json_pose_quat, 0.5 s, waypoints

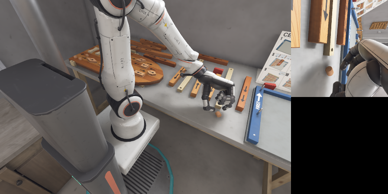R 317 -341 902, -54 -48 -69, 67 -74 0, 20, tips 24 37 154, 24 96 157, 9 62 105, -14 57 94, -31 55 84. Base. Camera -234 -299 1409, 60 41 -69, 55 -83 -1
{"arm": {"position": [0.317, -0.341, 0.902], "rotation": [0.139, 0.858, 0.330, -0.368], "gripper": 0.020, "thumb": [0.024, 0.037, 0.154], "index": [0.024, 0.096, 0.157], "middle": [0.009, 0.062, 0.105], "ring": [-0.014, 0.057, 0.094], "little": [-0.031, 0.055, 0.084]}, "base": [0.000, 0.000, 0.000]}

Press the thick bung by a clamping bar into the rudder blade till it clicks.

{"arm": {"position": [0.315, -0.343, 0.901], "rotation": [0.143, 0.856, 0.330, -0.371], "index": [0.024, 0.095, 0.156], "little": [-0.030, 0.055, 0.084]}}
